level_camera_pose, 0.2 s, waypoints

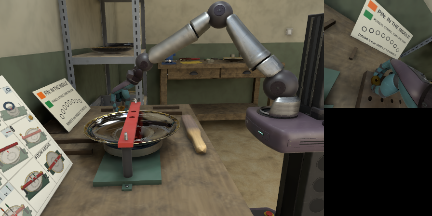R -189 294 1010, 0 100 0, -97 0 24, 24, tips 14 24 125, 24 63 126, 7 64 125, -10 40 65, -21 39 58. Base. Camera 1147, 0 28 96, 100 1 0
R453573502500600500403500524024t500500500i500500500m500500500r500500500l500500500 B500500500

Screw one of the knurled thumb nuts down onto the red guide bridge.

R454562497500600500403500523009t501511497i499492498m499496499r500500496l501501496 B500501500
